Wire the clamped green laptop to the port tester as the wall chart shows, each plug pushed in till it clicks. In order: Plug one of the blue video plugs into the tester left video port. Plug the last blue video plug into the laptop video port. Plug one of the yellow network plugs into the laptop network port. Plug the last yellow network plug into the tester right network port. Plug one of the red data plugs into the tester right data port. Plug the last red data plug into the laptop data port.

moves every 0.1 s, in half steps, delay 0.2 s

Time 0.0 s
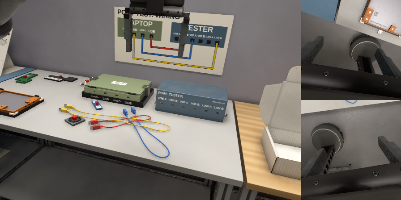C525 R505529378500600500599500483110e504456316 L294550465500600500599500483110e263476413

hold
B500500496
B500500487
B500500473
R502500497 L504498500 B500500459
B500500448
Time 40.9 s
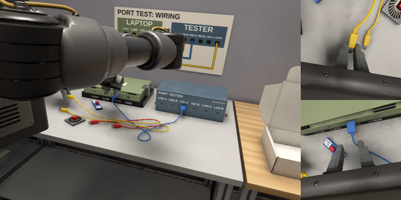C525 R463600477494583556597519482029e515532400 L415605476514599499465504406012e355506494

R497492479497482534500e542520458 L548490493511532483500
R498492477498482532500e538526456 L545492493511532483500
R498490477500484533500e534526458 L546492492513530484500
R496490476500484533500 L545494493513530484500
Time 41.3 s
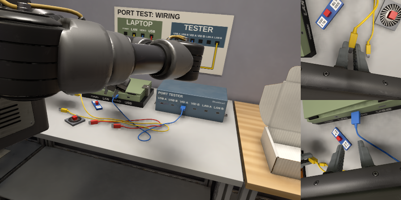C525 R463598472465579551590544495029e527538389 L425601474526597501444516419012e357505494

R496490476502484534500 L546496492514530485500e517502499
R498490477503484533500 L545494493514530485500e517504499
R500490478503484533500 L545494493516530486500
R499490480501484532500 L545494493516528486500
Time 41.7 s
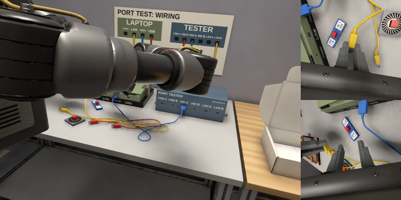C525 R462596468442567546577563505029e533544381 L435600473536593504430530435012e361506494

R498492482502486530500 L545494493517528485500
R498492484503490525500 L542494494516526486500
R497494486503492521500 L538494493516524486500
R498494489502494516500 L533494493514522490500
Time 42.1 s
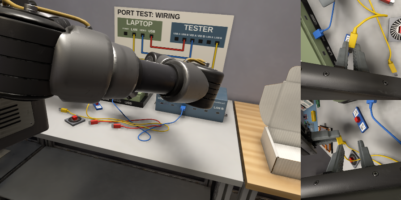C525 R462594464425552540561578513029e534549376 L444599472546589506422543455012e364509494

R500498493502496511500 L527496496513518492500
R500498496 L521498497509512494500
R499500497501498503500 L514498497506508494500
L508498498
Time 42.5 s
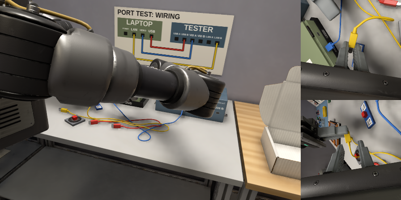C525 R462593462418543538552584517029e534552374 L451598471553585507420552471012e366511494

L503500499501502498500
L500500500
hold
hold
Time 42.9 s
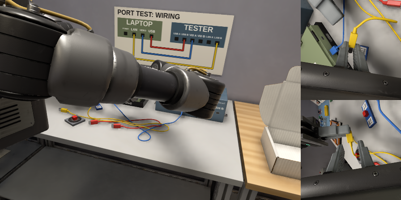C525 R462593461418543537551584517029e534552374 L452598470554584507420554474012e366512494

R492504502
R482508505498500499500
R470514506
R462518511
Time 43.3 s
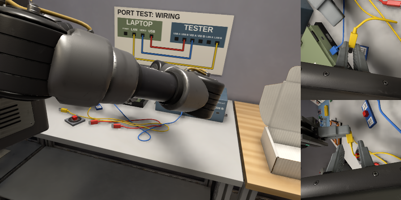C525 R461593462418543537551584517029e534552374 L452598470554584507420554474012e366512494

R464518512
R475514510
R484508506
R491506503
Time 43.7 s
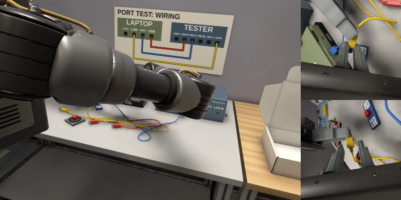C525 R453597464418544536552584517029e529555379 L452598470555584507420554474012e366512494

hold
R497500501
hold
R500500500500500500470
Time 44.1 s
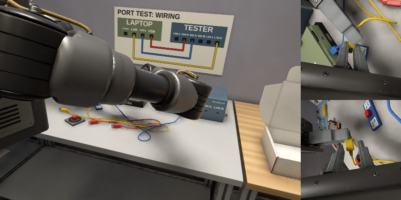C525 R452598465418544537552584516029e529556379 L452598470555584507420554474012e366512494

R500500500
hold
hold
hold
hold
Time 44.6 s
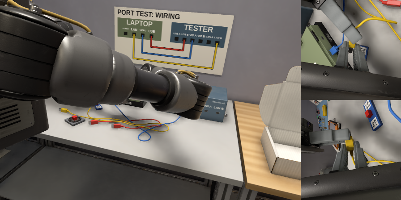C525 R452598465418544537552584516014e528556380 L452598470554584507420554474012e366512494

hold
hold
L500500500500500500515
L500500500500500500514
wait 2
R500500496 L494492501
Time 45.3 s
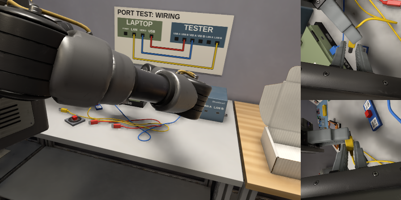C525 R452598465418544537552584516013e528556380 L452598470554584507420554474026e366512494

R503500492 L484480506
R502500489499502497500 L470472509499496502500e472468499
R502500489498504492500 L459474509492490505500
R499502494498508484500 L452484505487482508500
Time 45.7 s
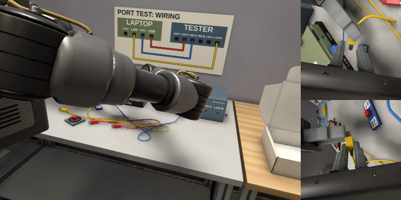C525 R453598464418544537552584516013e529556378 L450595471554584507420554474026e362509494

R498504503498510477500 L452496500482476512500
R492504512498512470500e496466524 L454506497481472514500
R492504516497514465500 L456512495481472514500
R490506520497516465500 L457514493483472515500
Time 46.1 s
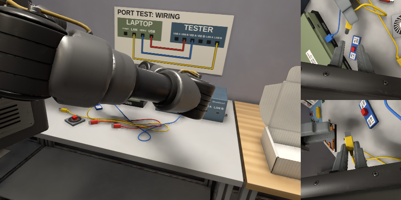C525 R452599464426554541563577512013e530552380 L441593472548588506422546458026e357504494

R490506520497516465500 L457514493483470515500
R490504520500518464500 L459514493484470514500
R491506521501518462500 L459514493486470515500
R490506520500518464500 L458514492486470515500
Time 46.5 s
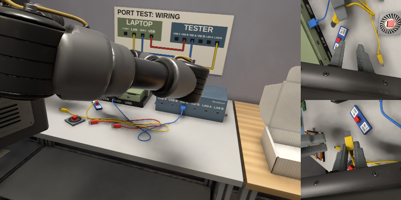C525 R450600468447571546581559502013e525545389 L432595471538593504429531437026e356504494

R490504522501518465500 L459514490486468515500
R490504522502520463500 L458516492487468516500
R489506521502520463500 L458516492489468517500e508492498
R491506521504518464500 L459514493489468517500e506492499
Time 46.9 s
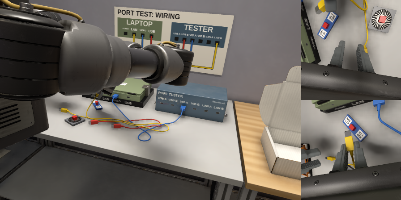C525 R448601472473581552593537491013e514538400 L423598469528596501443518420026e356503494

R491510521504518464500 L461514494490470515500e503496499
R492512523505518467500 L462514492491472513500
R493516526505518470500 L468512494494476513500
R498522529505512477500 L474510495495480511500
